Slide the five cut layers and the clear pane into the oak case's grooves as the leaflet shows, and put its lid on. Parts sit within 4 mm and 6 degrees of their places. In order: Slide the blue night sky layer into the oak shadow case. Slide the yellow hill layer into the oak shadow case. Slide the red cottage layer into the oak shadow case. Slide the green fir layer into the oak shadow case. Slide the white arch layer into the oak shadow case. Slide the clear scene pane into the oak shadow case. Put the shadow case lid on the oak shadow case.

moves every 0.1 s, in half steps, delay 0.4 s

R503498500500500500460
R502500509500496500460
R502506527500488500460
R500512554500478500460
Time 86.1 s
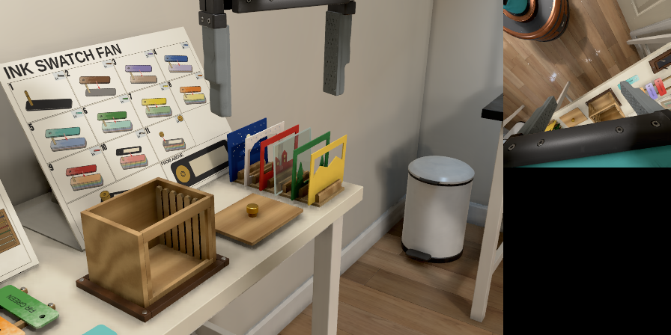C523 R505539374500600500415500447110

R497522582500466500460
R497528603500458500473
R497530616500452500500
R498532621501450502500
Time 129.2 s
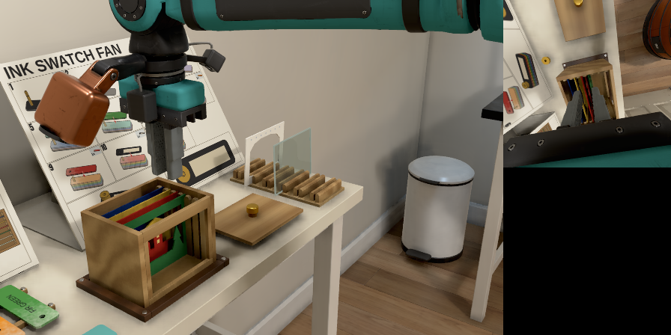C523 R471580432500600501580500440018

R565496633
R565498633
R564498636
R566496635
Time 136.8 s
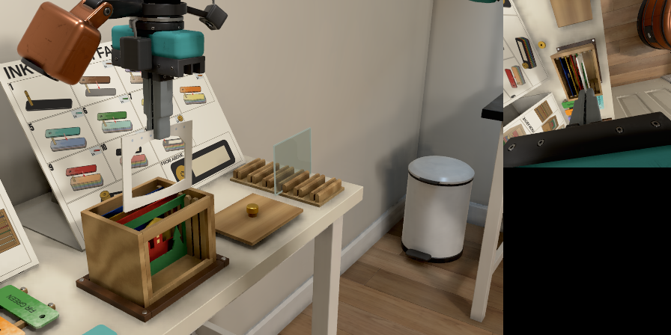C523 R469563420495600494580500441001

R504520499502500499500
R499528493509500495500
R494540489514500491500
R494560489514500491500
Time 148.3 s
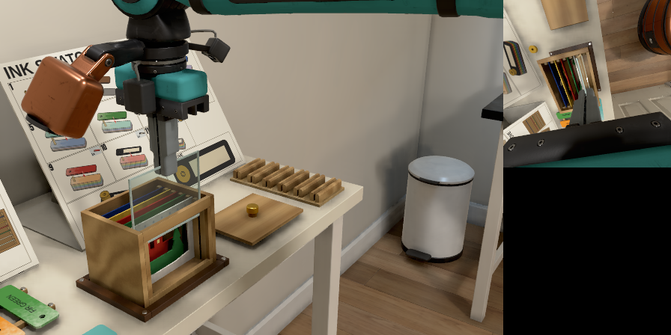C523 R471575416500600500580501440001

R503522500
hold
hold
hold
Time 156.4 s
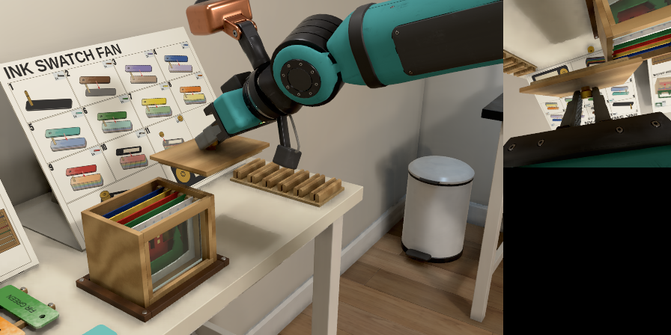C523 R480573443441561553432499426019

R463524455498498501500
R484520477
R495512491
hold
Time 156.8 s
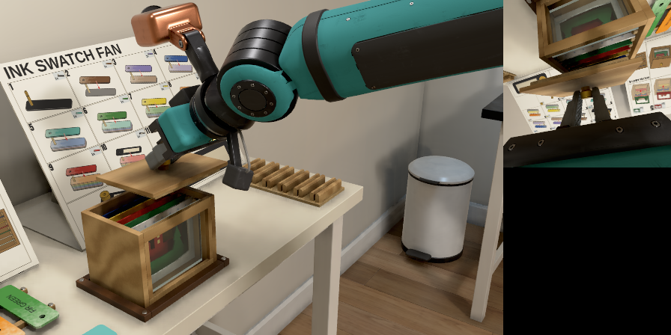C523 R466574427441563551433497426019

hold
hold
R503502497499500498500
R503508497499502498500
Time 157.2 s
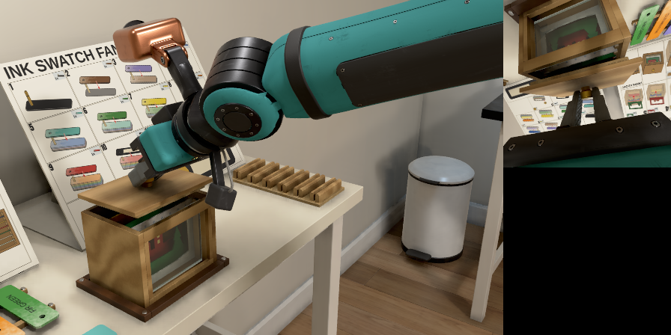C523 R463578423441563550433497425019

R503512497
R502512499
R503508503
R502506506
R502504506503500500500
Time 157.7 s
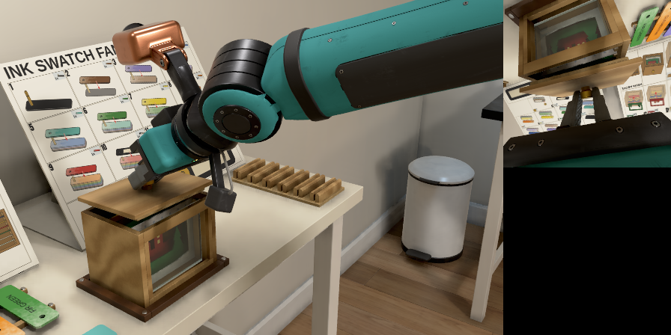C523 R463579423441563550433497426019

R501506502507500502500
R503506497510500502500
R503508495511500504500
R503506495
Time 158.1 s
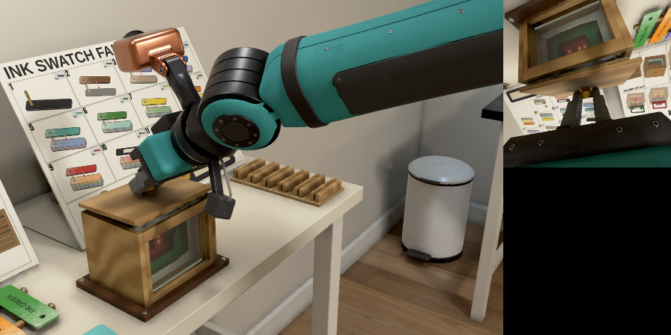C523 R462581423441563550433497426019

R502504496
hold
hold
R502502499500500500500
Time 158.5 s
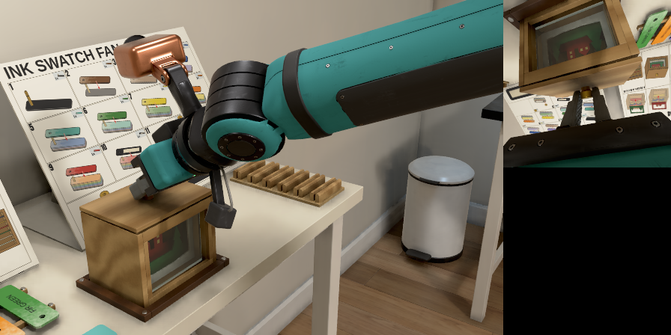C523 R463582423441560553433500426019

hold
hold
hold
R502496499500500500500
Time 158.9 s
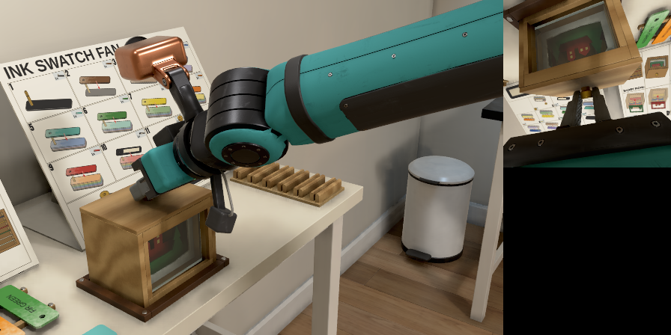C523 R463582423440559554433500426019

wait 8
R503496500500500500526
hold
hold
hold
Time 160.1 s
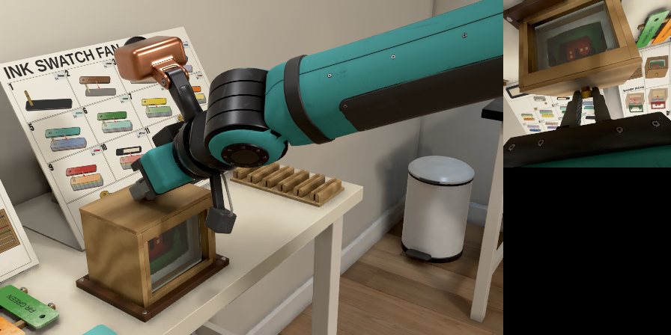C523 R463582423440559554433500426019

R503496497
R509488492
R517474486
R530448473
R542426463
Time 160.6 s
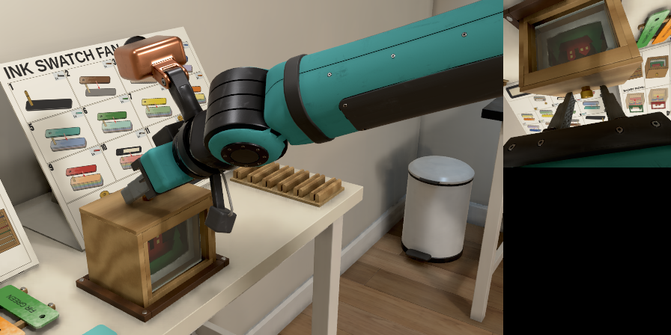C523 R463582423440559554433500426045

R550412457
R551408455
R544422462
R533440471
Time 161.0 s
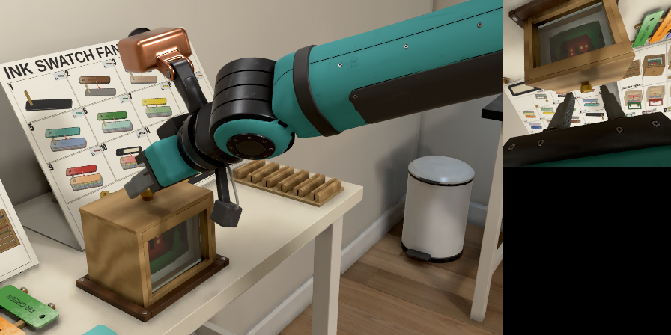C523 R465578421440559554433500426045

R522462482
hold
hold
hold
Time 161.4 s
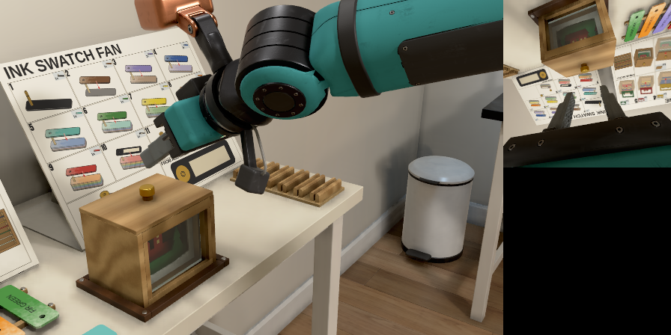C523 R472565414440559554433500426045

hold
hold
hold
R503494500
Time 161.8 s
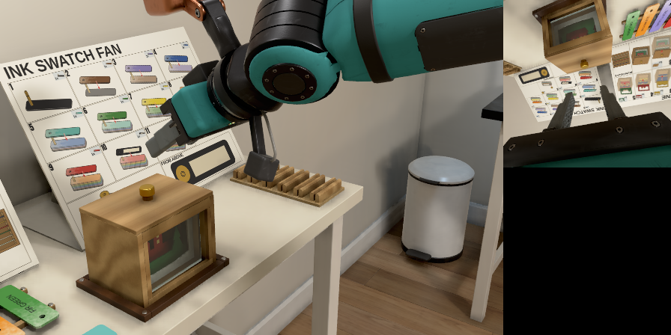C523 R474562413440559554433500426045

hold
hold
R504496499
hold
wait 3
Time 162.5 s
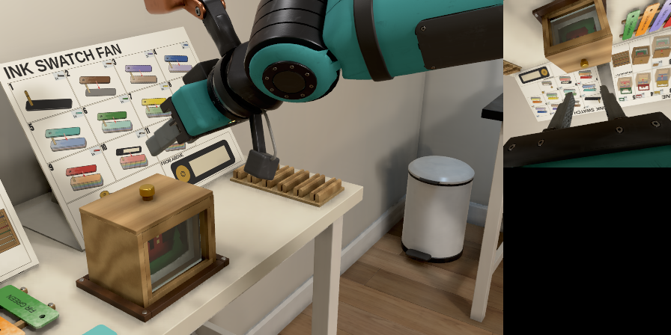C523 R474562413440559554433500426045

hold
hold
hold
hold
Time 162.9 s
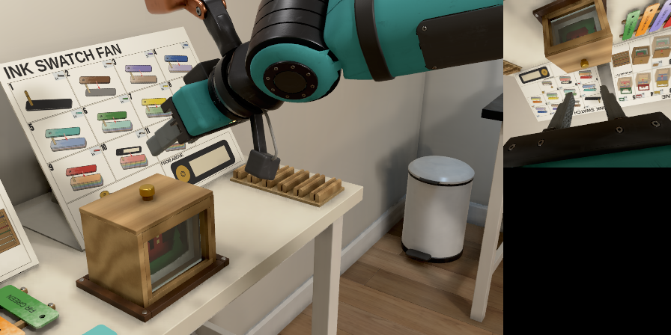C523 R474562413440559554433500426045

hold
hold
hold
hold
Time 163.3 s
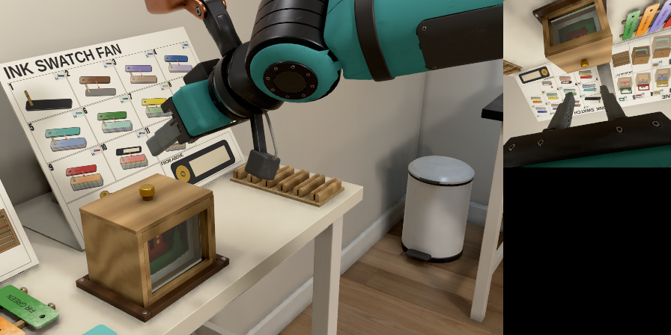C523 R474562413440559554433500426045

done
